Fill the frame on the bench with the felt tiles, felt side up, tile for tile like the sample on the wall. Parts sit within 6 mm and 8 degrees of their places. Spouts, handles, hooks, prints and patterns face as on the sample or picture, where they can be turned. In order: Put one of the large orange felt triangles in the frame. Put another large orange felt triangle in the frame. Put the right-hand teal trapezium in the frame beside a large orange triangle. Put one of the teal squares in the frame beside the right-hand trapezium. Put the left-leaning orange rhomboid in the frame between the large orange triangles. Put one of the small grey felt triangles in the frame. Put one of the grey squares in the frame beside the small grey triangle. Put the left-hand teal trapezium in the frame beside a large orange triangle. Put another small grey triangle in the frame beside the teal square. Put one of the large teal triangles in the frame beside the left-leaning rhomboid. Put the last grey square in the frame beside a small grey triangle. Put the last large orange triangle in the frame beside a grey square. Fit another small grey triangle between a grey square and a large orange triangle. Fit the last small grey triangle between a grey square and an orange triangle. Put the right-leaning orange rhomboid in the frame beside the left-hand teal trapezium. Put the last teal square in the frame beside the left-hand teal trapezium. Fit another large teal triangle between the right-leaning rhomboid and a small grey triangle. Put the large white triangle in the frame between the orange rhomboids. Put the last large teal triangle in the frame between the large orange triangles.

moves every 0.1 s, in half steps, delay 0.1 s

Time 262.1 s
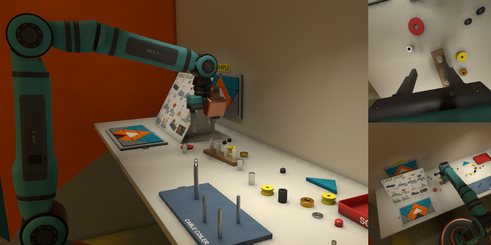C513 R519578546499600500591501541065

R617502391
R617500391
R617500391499498497500
R617500391
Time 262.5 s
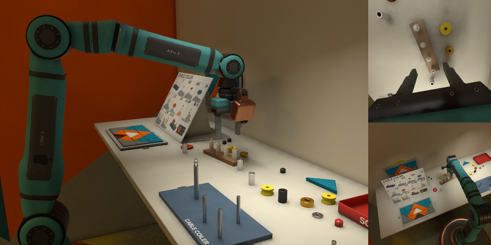C513 R539578527499600500591501541065

R618500391
R618500391
R618500392
R618500392
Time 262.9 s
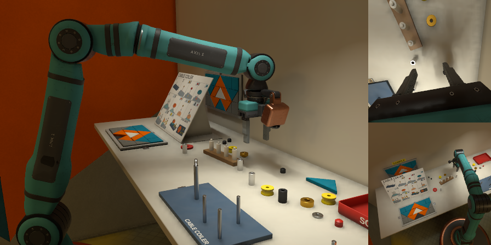C513 R560578508500600500591500542065

R617500391
R616502393
R615510394500498500500
R610524399
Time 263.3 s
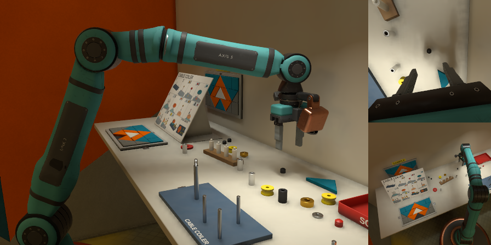C513 R580578490500600500591500542065

R593552413
R571576434
R540578462
R518562480
